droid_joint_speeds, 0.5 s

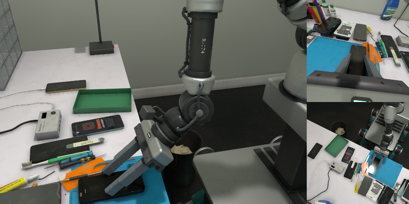R joints 6 47 17 128 -164 45 -18, 577 72 32, 75 3 -66, 4 -100 0, 54. Torso joints 144. Camera 571 559 555, -17 -83 -54, -98 21 0

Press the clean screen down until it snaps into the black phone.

[0.07, 0.10, 0.07, -0.02, 0.00, 0.08, -0.07, 0.58, 0.001]
